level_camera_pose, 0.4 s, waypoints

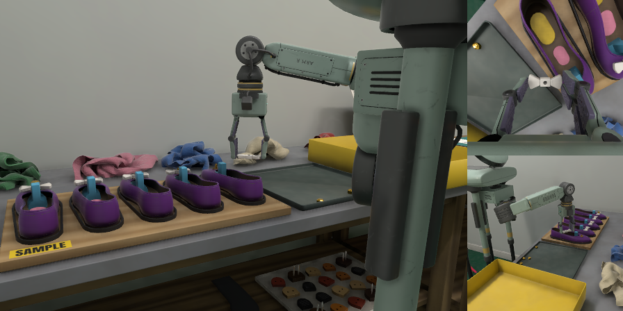R 41 185 932, 0 100 0, -99 0 14, 61. Base. Camera 1131, 0 21 98, 100 -1 0
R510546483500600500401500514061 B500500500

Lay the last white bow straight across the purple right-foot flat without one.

R495544491500600500404500470057
